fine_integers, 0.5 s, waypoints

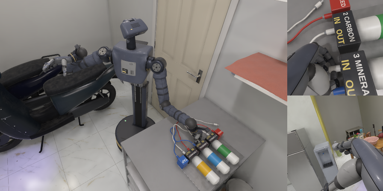R 493 -318 499, 89 17 -43, 34 -87 35, 96, tips 15 -12 123, 21 106 124, 4 106 125, -13 107 122, -28 104 102. L 338 637 24, 38 22 -90, 89 -34 30, 1, tips 13 -35 105, 18 -58 107, 7 -45 63, -10 -43 56, -22 -42 51. Camera 1071 480 1058, -69 -26 -67, -36 93 1
49268,-31778,49880,24565,7492,16060,9600,1494,-1203,12306,2112,10565,12424,395,10633,12532,-1255,10669,12163,-2815,10436,10223,33782,63660,2379,24319,17755,6998,77,1291,-3534,10539,1846,-5751,10731,658,-4471,6285,-998,-4261,5641,-2175,-4163,5115

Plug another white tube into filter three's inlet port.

49468,-31514,49872,24564,7495,16022,9600,1492,-1200,12307,2112,10562,12425,393,10631,12533,-1256,10666,12164,-2815,10434,10224,34305,64385,2418,24501,17438,7075,0,2035,-5832,9073,2349,-3542,9152,654,-4470,6334,-1008,-4275,5619,-2133,-4082,5139
